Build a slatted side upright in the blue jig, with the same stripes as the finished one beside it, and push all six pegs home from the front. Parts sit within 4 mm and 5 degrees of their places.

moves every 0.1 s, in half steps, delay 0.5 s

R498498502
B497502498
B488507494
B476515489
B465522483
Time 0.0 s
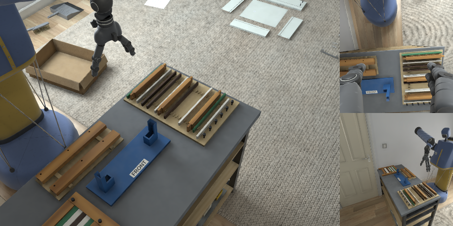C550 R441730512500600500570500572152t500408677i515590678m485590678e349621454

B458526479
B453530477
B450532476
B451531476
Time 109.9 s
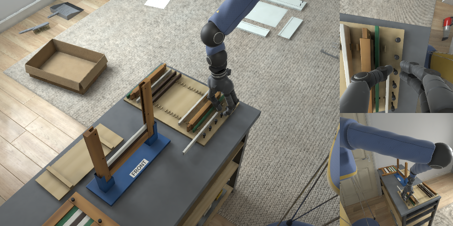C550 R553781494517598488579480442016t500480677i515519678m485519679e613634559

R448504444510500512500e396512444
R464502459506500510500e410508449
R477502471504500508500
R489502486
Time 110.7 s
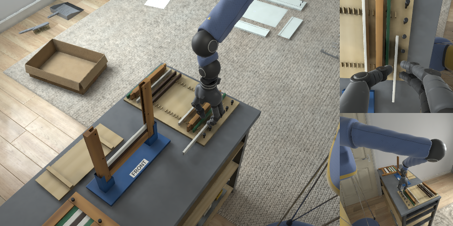C550 R534774474501600500581499441018t500479677i515520678m485520679e598632552

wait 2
R492508488
R479514471
R468518455
R462522447
R464526449
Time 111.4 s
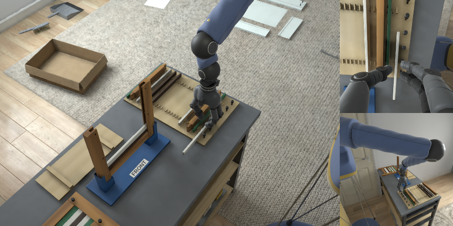C550 R532774473500600500581500441018t500479677i515520678m485520679e596633551

R474528459e413520429
R487530477
R494532494
R500532498
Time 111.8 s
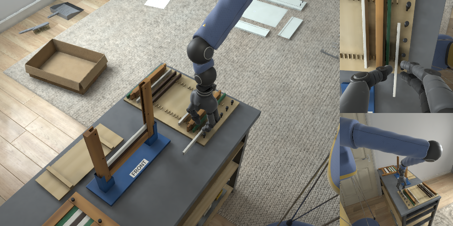C550 R528776467500600500581500441018t500479677i515520678m485520679e590636546

R502528500t500505500i500496500m500494500
R502518502i500495500
R502508502t500505500i500495500m500494499
R502504502t500506500i500495500m500493499
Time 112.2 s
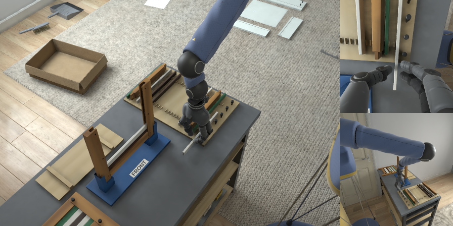C550 R521782458501600500581500441018t500479677i515520678m485520679e581640539

Rt500505500i500495500m500494500
Rt500500499i500495500m500499500
Rt500509496i500494497m500494497
R502502502t500518491i500488494m500487493
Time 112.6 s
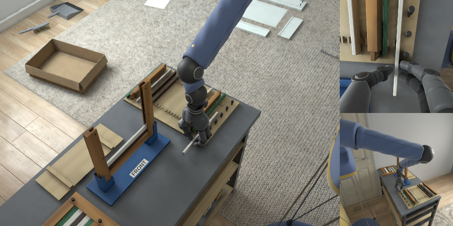C550 R521787457500600500581500441012t500482677i515517678m485516679e581644537

R502492502t500525487i500483491m500482491
R502476502t500524488i500483492
R502460502m500482492
R502446502
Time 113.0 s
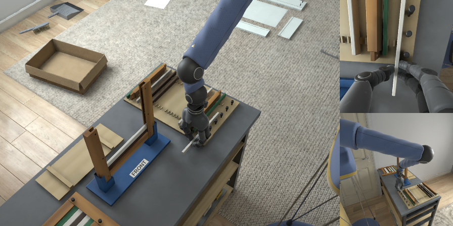C550 R521787457500600500581500441006t500485678i515514679m485513679e581644537

R496426504e451450478
R490410510
R486400511
R483396513
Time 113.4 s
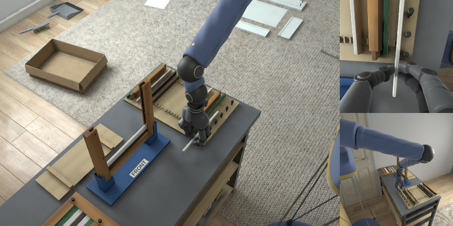C550 R521784458500600500581500441003t500487676i515512678m485512678e581643538

R481396515e443428470
R479398515502500498500
R479398515
R479396513
